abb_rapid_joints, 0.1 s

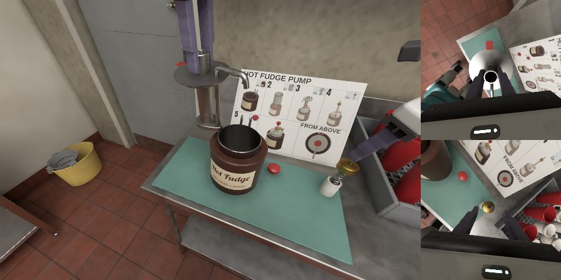R joints 110 69 -87 118 -92 95 21, 457 -332 222, 34 -8 -94, 41 -88 23, 70. L joints 123 9 -88 54 -69 108 -73, 522 63 376, 9 -5 -99, 84 -54 11, 35. Torso joints 372. Base. Camera 154 8 488, 74 7 -67, 9 -100 0
T_ROB_R: MoveAbsJ [109.6,69.2,-87.2,117.7,-92.1,95.4,20.5], vmax, fine, tool0;
T_ROB_R: g_MoveTo 70.0;
T_ROB_L: MoveAbsJ [122.7,9.3,-88.2,53.8,-68.9,108.4,-73.4], vmax, fine, tool0;
T_ROB_L: g_MoveTo 35.3;
Set_torso [371.7];
Set_base [0.0,0.0,0.0];

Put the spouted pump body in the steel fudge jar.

T_ROB_R: MoveAbsJ [109.6,69.2,-87.2,117.8,-92.1,95.4,20.5], vmax, fine, tool0;
T_ROB_L: MoveAbsJ [122.7,6.2,-86.0,53.1,-69.6,107.9,-89.5], vmax, fine, tool0;
T_ROB_L: g_MoveTo 25.2;
Set_base [-0.2,0.0,0.0];
